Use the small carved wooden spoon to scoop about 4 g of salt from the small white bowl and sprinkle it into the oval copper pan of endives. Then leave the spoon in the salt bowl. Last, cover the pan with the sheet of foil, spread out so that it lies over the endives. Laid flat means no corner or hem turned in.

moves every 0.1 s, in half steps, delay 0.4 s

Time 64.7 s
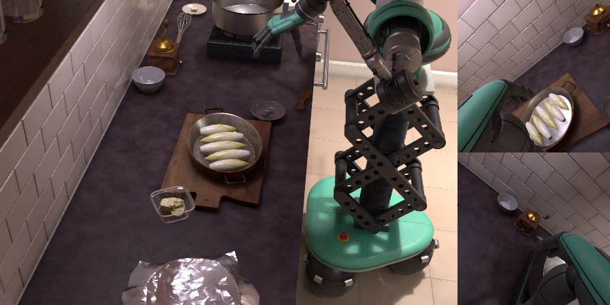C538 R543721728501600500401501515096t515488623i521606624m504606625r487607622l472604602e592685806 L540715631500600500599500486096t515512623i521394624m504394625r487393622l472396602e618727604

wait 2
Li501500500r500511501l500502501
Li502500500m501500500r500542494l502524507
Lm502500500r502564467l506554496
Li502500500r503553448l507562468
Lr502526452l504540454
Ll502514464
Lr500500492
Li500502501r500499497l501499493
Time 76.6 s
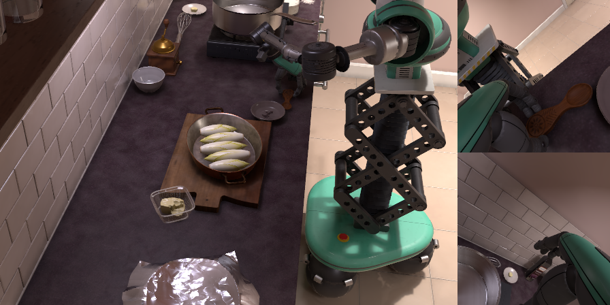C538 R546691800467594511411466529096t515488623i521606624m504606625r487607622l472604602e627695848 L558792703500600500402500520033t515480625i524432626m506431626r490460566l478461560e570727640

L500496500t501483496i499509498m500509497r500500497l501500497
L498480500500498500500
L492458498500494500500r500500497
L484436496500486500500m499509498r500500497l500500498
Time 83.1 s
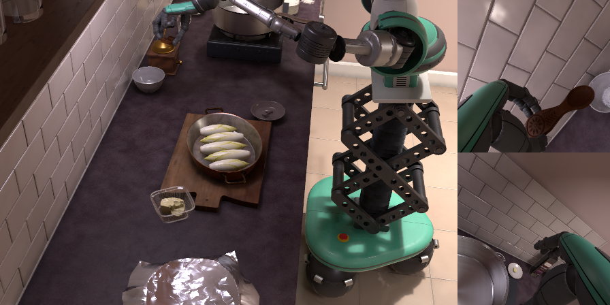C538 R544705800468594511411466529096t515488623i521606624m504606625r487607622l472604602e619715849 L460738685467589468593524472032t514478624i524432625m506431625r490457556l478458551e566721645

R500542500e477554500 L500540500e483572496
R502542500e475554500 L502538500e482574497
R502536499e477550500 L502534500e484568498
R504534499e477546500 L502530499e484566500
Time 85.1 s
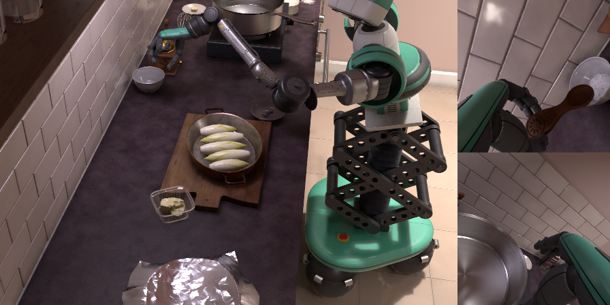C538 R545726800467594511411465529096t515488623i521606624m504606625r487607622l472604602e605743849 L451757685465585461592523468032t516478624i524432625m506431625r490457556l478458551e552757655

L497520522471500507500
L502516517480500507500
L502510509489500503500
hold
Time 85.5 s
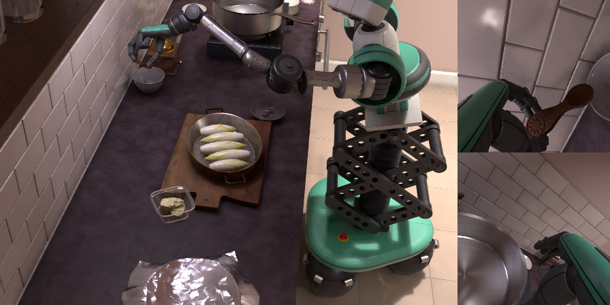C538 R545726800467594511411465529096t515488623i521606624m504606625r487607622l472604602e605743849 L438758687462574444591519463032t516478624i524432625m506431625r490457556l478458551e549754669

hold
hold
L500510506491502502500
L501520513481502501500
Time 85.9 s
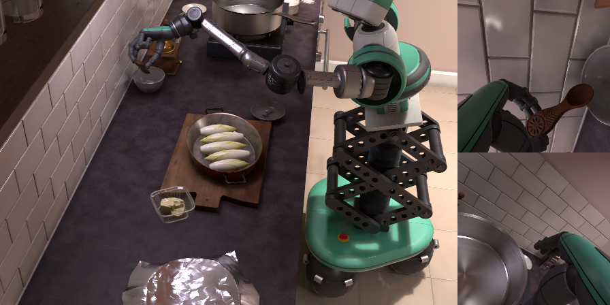C538 R545726800467594511411465529096t515488623i521606624m504606625r487607622l472604602e605743849 L438760690459565435590517460032t516478624i524432625m506431625r490457556l478458551e549756670

L503530519472500503500t500483496
L504532524468500504500
L504532524464500505500
L503530519466498506500
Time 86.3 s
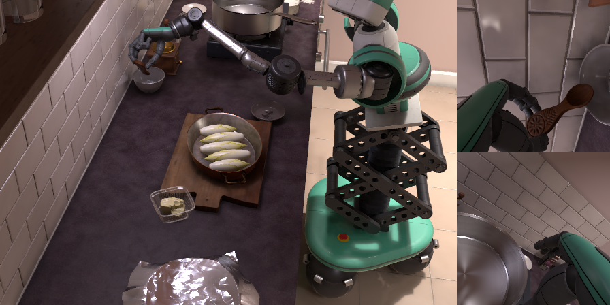C538 R545726800467594511411465529096t515488623i521606624m504606625r487607622l472604602e605743849 L438762691458560432590515459032t516478624i524432625m506431625r490457556l478458551e549757670

L503526513478498505500e499506512
L501524504
L500518498507498498500
L501516496518498494500
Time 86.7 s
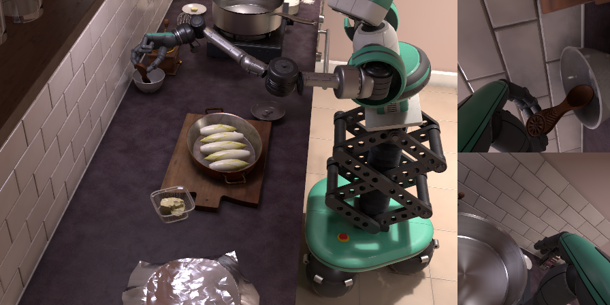C538 R545726800467594511411465529096t515488623i521606624m504606625r487607622l472604602e605743849 L439767695457540419590508456032t515478624i524432625m506431625r490457556l478458551e548761674

L499512496529496491500
L499512496534496490500
L500512500535496490500
L500512502534496490500
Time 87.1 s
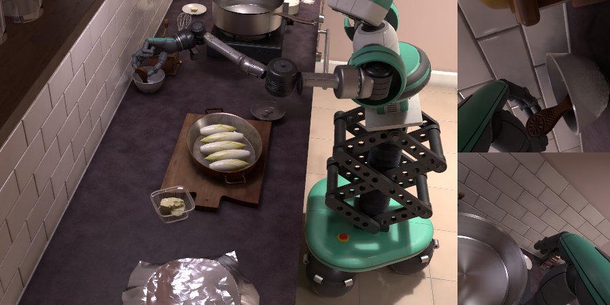C538 R545726800467594511411465529096t515488623i521606624m504606625r487607622l472604602e605743849 L439772695459544420590509458032t515478624i524432625m506431625r490457556l478458551e548761674

L499510504533498492500
L500508506533500492500
L501504502533500492500t503483496
L500498500535500492500
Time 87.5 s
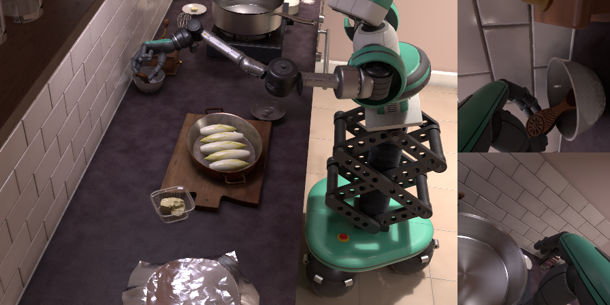C538 R545726800467594511411465529096t515488623i521606624m504606625r487607622l472604602e605743849 L439775695465563431592511463032t515478624i524432625m506431625r490457556l478458551e548761674

L500496494536498495500
L498494491536500495500
L497494487537500493500
L498494483535500492500
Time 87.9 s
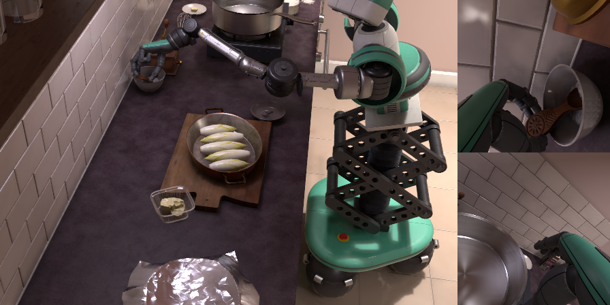C538 R545726800467594511411465529096t515488623i521606624m504606625r487607622l472604602e605743849 L439777697469580449593514466032t515478624i524432625m506431625r490457556l478458551e548761673

L501496480535498492500
L503496478535498492500
L508498477534494488500
L516498477531492485500
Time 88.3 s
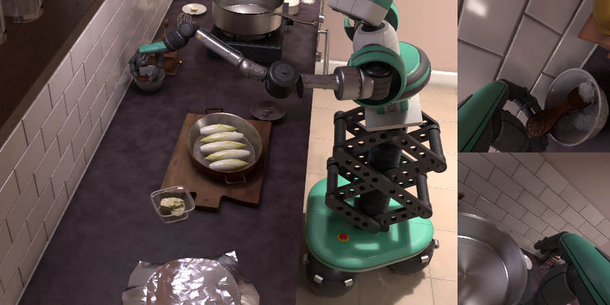C538 R545726800467594511411465529096t515488623i521606624m504606625r487607622l472604602e605743849 L439777695473592472594518471032t516478624i524432625m506431625r490457556l478458551e548761670

L517496482524492486500
L514498487519496490500
L508498494510498494500
hold
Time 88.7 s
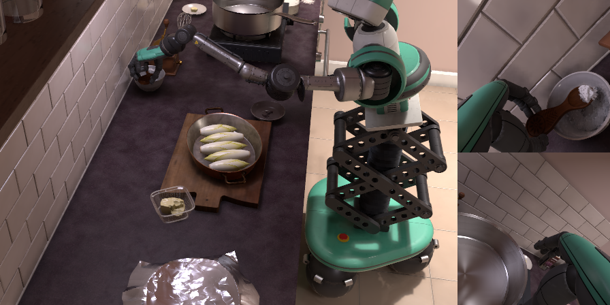C538 R545726800467594511411465529096t515488623i521606624m504606625r487607622l472604602e605743849 L441777692482598494596517479032t516478624i524432625m506431625r490457556l478458551e549761666

hold
hold
hold
hold
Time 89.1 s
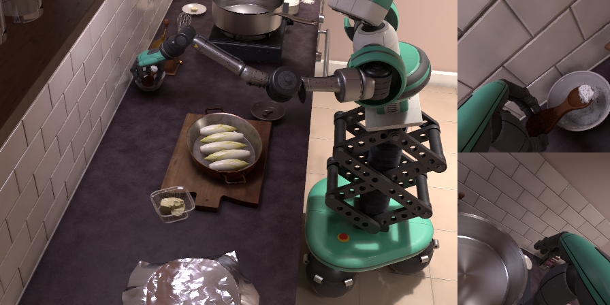C538 R545726800467594511411465529096t515488623i521606624m504606625r487607622l472604602e605743849 L443777690487599502597513482032t516478624i524432625m506431625r490457556l478458551e549761664

L508490484500500498500
L519482466501500494500
L530476446504500493500e510494453
L539476436502500490500t501483496m499508498
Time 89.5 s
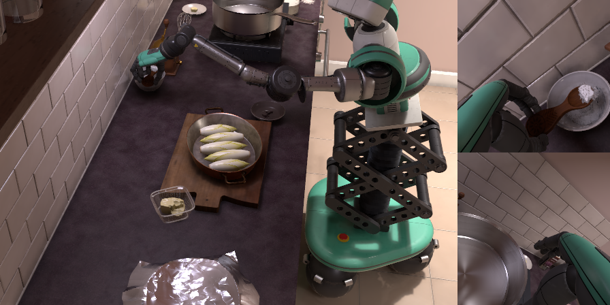C538 R545726800467594511411465529096t515488623i521606624m504606625r487607622l472604602e605743849 L443777690487599502598513482032t516478624i524432625m506431625r490457556l478458551e549761664

L545480427500502492500
L548486426500502494500
L551494422499502496500
L551496422497502497500
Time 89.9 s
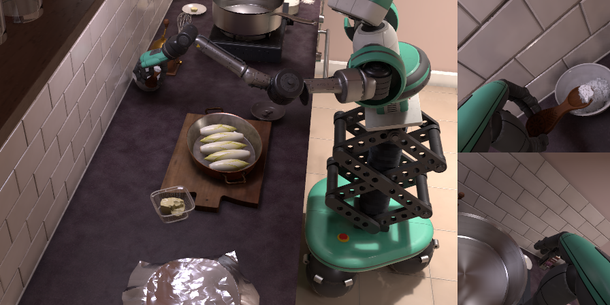C538 R545726800467594511411465529096t515488623i521606624m504606625r487607622l472604602e605743849 L448773680491600504598509483032t516478624i524432625m506431625r490457556l478458551e551760656

L551498422497504497500
L550498424497504497500
L550496424497502497500
L550496424497502497500
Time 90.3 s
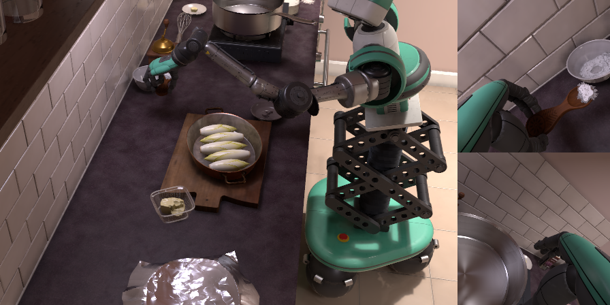C538 R545726800467594511411465529096t515488623i521606624m504606625r487607622l472604602e605743849 L458771664494600502598506481032t515478624i524432625m506431625r490457556l478458551e557764642

L551496422497504497500
L551496422497504497500
L550498424497502497500
L550498424497502497500e546494458
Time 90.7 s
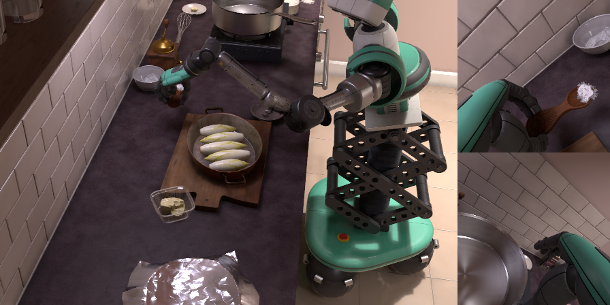C538 R545726800467594511411465529096t515488623i521606624m504606625r487607622l472604602e605743849 L469770648495600500598504479032t515478624i524432625m506431625r490457556l478458551e565767630

L550496424497502497500
L551494422497502497500
L550498424497504497500
L550496424494504499500
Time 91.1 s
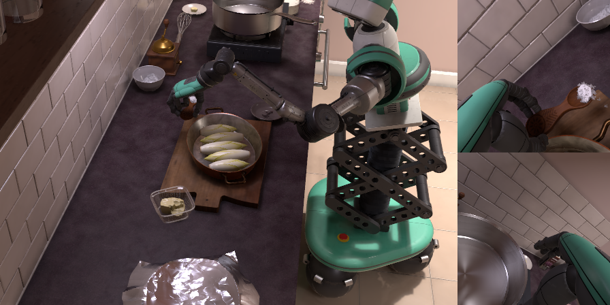C538 R545726800467594511411465529096t515488623i521606624m504606625r487607622l472604602e605743849 L481770630497600497597502477032t515478624i524432625m506431625r490457556l478458551e574767621

L546494433490502499500
L541488446483502502500
L528486472474502504500
L516482496465500508500
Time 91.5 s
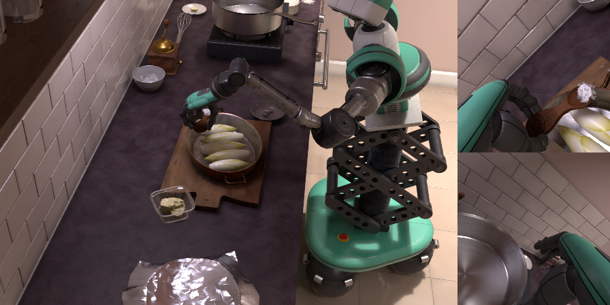C538 R545726800467594511411465529096t515488623i521606624m504606625r487607622l472604602e605743849 L491769614498600494597500474032t515478624i524432625m506431625r490457556l478458551e584766614

L506480508463500509500
L506480508463500509500
L508478502463500507500
L512474495463500507500
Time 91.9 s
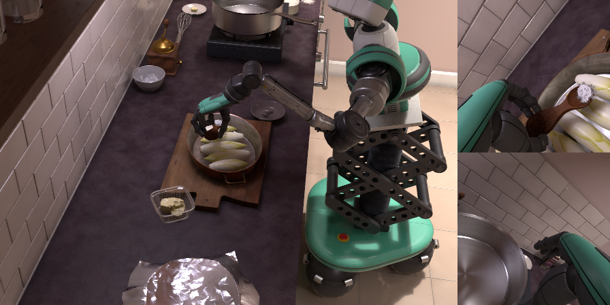C538 R545726799467594511411465529096t515488623i521606624m504606625r487607622l472604602e605743849 L496766608494597477597499474032t515478624i524432625m506431625r490457556l478458551e591765610

L513474491463500509500
L513476491463500509500
L512478493463500509500
L514480495463500509500t500483496
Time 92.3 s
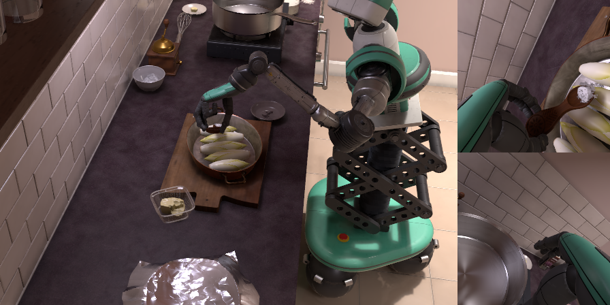C538 R545726800467594511411465529096t515488623i521606624m504606625r487607622l472604602e605743849 L497761607489587452597498474032t515478624i524432625m506431625r490457556l478458551e593764609

L513482497463500509500
L513482497463500509500
L515486498463500507500
L515488498465502508500
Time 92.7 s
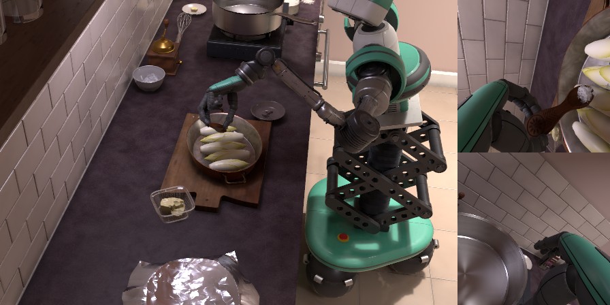C538 R545726800467594511411465529096t515488623i521606624m504606625r487607622l472604602e605743849 L500756605484570430597498475032t515478624i524432625m506431625r490457556l478458551e598763607

L513490499471500507500
L508494500478500505500
L504498499487500503500
L502498499496500501500
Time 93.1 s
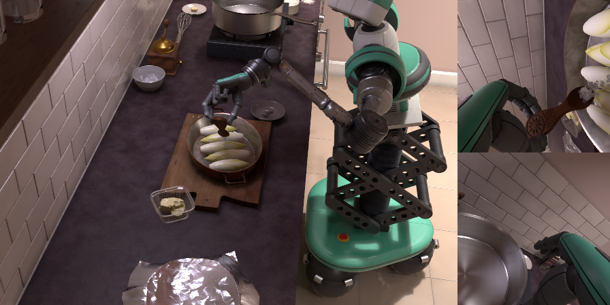C538 R545726800467594511411465529096t515488623i521606624m504606625r487607622l472604602e605743849 L503752604480547414597497476032t514478624i524432625m506431625r490457556l478458551e604761606

hold
hold
L500500500
hold
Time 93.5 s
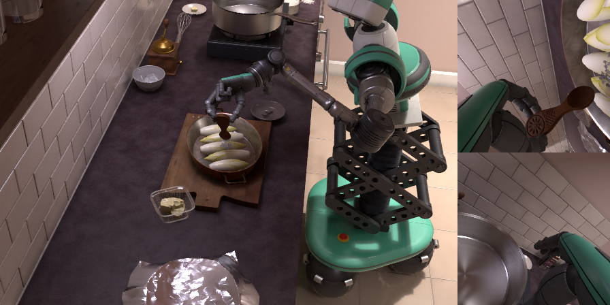C538 R545726800467594511411465529096t515488623i521606624m504606625r487607622l472604602e605743849 L504750603479537410597497476032t514478624i524432625m506431625r490457556l478458551e607760605

hold
hold
hold
L483492518506502500500
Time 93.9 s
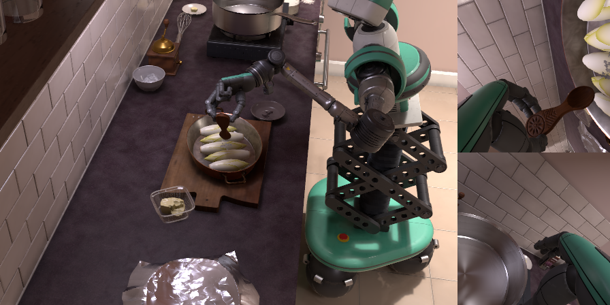C538 R545726800467594511411465529096t515488623i521606624m504606625r487607622l472604602e605743849 L504750603479538410597497476032t514478624i524432625m506431625r490457556l478458551e606760605

L466484537515504500500t502483496
L449480555521506499500
L440478565525508498500e401520539
L436482574523508500500
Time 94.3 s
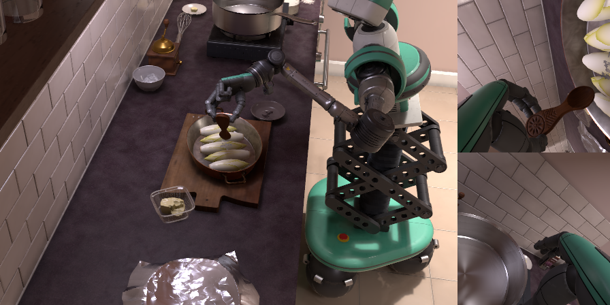C538 R546726799467594511411465529096t515488623i521606624m504606625r487607622l472604602e605743849 L503750604478539411597497476032t514478624i524432625m506431625r490457556l478458551e604761606

L435486578516508500500
L436498581512506503500
L440504582509506504500
L440508582507506504500
